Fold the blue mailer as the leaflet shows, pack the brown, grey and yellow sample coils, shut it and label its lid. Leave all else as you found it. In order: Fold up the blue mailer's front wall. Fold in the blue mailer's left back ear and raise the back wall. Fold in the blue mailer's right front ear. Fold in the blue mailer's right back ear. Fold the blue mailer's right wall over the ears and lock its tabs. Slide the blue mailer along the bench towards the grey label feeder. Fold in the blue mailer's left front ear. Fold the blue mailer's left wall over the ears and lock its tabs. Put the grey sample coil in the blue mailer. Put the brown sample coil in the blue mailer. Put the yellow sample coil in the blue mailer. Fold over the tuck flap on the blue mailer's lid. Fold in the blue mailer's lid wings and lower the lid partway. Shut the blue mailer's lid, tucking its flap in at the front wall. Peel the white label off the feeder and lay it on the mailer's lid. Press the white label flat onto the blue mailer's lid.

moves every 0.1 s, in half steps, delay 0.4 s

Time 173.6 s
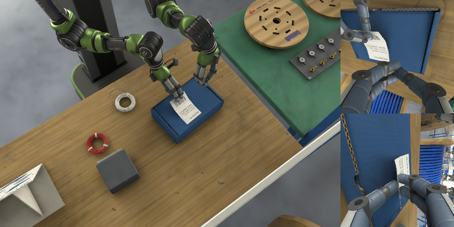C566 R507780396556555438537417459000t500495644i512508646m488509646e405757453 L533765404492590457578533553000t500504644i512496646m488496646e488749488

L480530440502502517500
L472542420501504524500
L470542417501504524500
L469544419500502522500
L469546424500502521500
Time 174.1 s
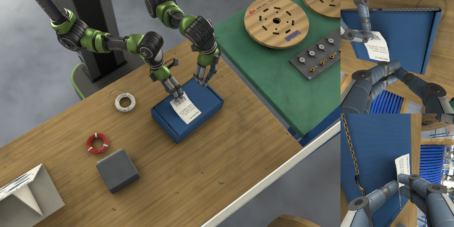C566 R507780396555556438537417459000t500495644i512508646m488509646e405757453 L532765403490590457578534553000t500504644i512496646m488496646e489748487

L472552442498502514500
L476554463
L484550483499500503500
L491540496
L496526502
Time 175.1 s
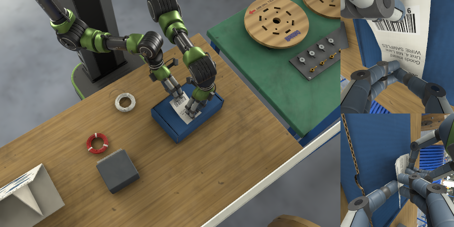C566 R507779396555555438537417459000t500495644i512508646m488509646e405756453 L523783380470585457570550551000t500502643i512495646m488495646e493738472

hold
Rt500505498i500495498m500496498
Rt500502499i500498499m500499499
Rt500499500i500501500m500501500
Rt500498500i500502500m500502500
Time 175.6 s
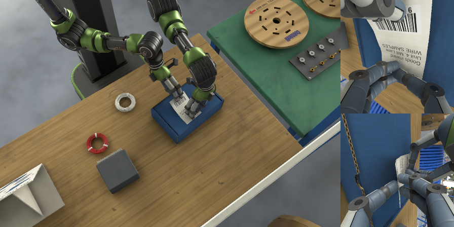C566 R507779396555555438537417459000t500495644i512508646m488509646e405756453 L523784379469585458570550551000t500501642i512495644m488495646e493738472

Rt500496500i500504500m500503500
Rt500495500i500505500m500505500
Rt500490500i500505500m500505500
Rt500490501
Rt500491501m500502501
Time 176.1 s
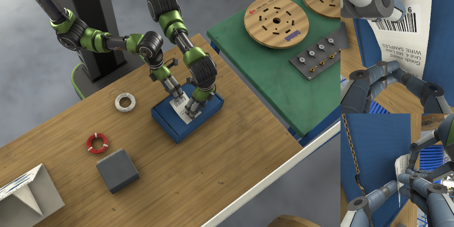C566 R507779396555555438537417459000t500493645i512510647m488510646e405756453 L523784379469585458570550551000t500500643i512495645m488495646e493738472

R498500501t500494500
hold
R496500505t500499500
R490498507t500501500
R488498511t500502500
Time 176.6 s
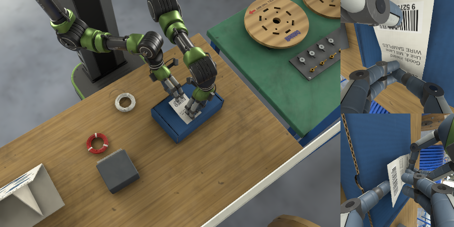C566 R507779396555555438537417459016t500482646i512515647m488515646e405756453 L523784379469585458570550551000t500500643i512495645m488495646e493738472

R487498514t500502500
R501500497t500502499 L500500500500500500500
Rt500503499
hold
L498502501
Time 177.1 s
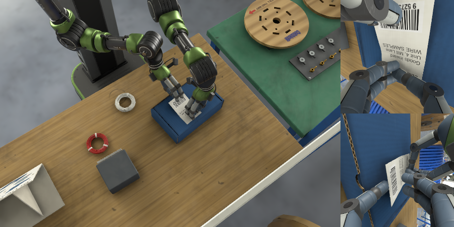C566 R507779397556555438537416459018t500480646i512515647m488516647e404757453 L523784379469585458570551551000t500500643i512495645m488495646e493738472

Rt500501500
hold
L497502504
R501498497 L495500507501498497500
R503498496502502499500 L487498518502498495500
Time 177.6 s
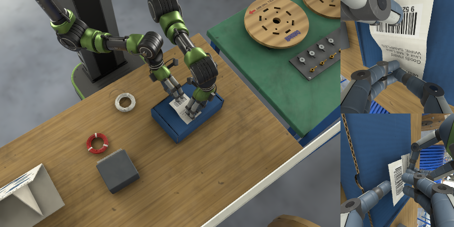C566 R507779396555556438537417459015t500483645i512515647m488516647e405757453 L523783379468585458570551551000t500501643i512495646m488495646e493738472

R503498494 L476498531
R502498495 L471506535
R501498497500502500500 L479520525t500498499i500504498
L489528513t500497499i500505498m500504498
L493528508t500499500i500504499m500503499
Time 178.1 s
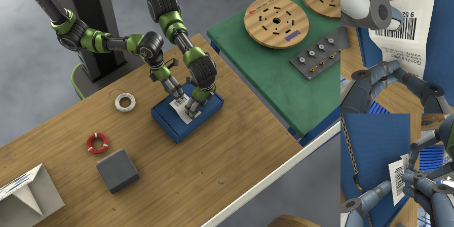C566 R508779396555556438537417458015t500483645i512515647m488516647e405756452 L522783380470586458570550551000t500502644i512495646m488495646e492739473

L493528508503500501500i500505499
hold
hold
hold
R500500500 L492526506
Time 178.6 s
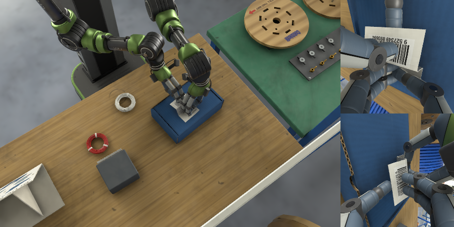C566 R508779395554556437536417458015t500483645i512515647m488516647e406756452 L519784384471585457570550551000t500500643i512494646m488495646e490742477

hold
R502500499
Rt500499500
hold
hold
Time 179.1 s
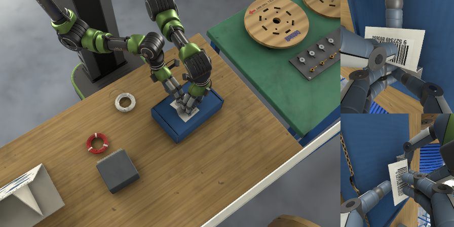C566 R508779395554556437536417458015t500483645i512515647m488516647e406756452 L520784384471585457570550551000t500500643i512494646m488494647e490742477

R496500497
R490500494
R485500490t500501500
R485500488
hold
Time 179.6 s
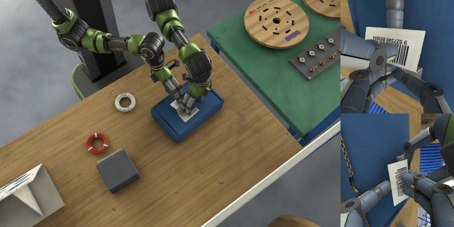C566 R508779395554556437536417458016t500482645i512515647m488516647e406756452 L520784384471585457570550551000t500500643i512494646m488494647e490742477

hold
hold
hold
hold
R495500494
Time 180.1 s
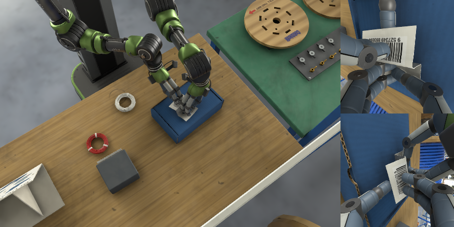C566 R506779393555556438536417458015t500483645i512515647m488516647e405756452 L519784384470585457570550551000t500499643i512490647m488494647e490742477

R487500489
R481500485
R480502483
R487502489
hold
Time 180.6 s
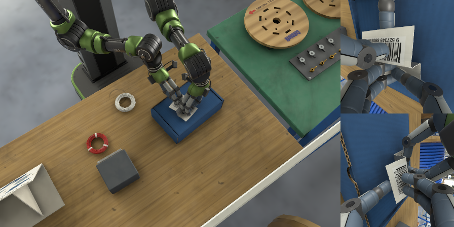C566 R506779393555556438536417458015t500483645i512515647m488516647e405756452 L519784384470585457569551551000t500499643i512490647m488494647e490742477

R499500498
hold
hold
L497514504
L497502504
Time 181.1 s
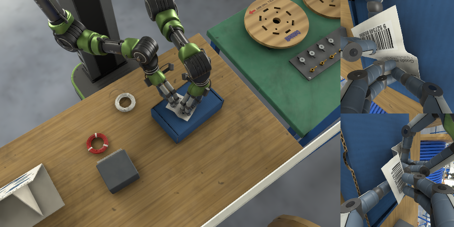C566 R503779390555556438536417458015t500483645i512515647m488516647e403757452 L519784384470585457570550551000t500499643i512489648m488494647e490742477

L499492503
L501480502
R502498508 L506466503
R507498514 L511456508
R509498518 L518458518t500498499m500504498
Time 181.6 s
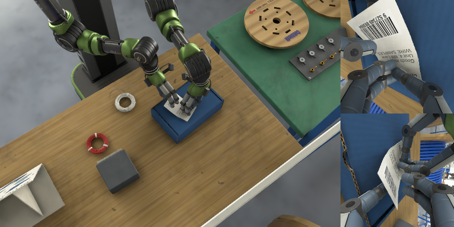C566 R503780390554556438536417457015t500483645i512515647m488516647e403757452 L519784384470585457570550552000t500500643i512491648m488494647e490742477

R512498519 L523462526i500506498
R512500519 L526474532t500497498
R514500518 L522482529t500496498i500507497m500505498
R511500517 L515490519t500495498
R511498517 Lt500499500i500504498m500502499
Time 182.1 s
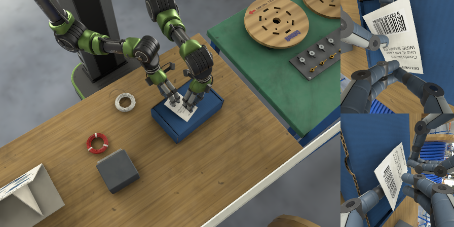C566 R504779392554556437536417458015t500483645i512515647m488516647e403757452 L521777385471586458570549552000t500502644i512495647m488495646e491742476

Lt500501501i500502499m500501500
L498500501
Lt500501501m500501500
Lt500501500i500502499
Lt500501500m500501499
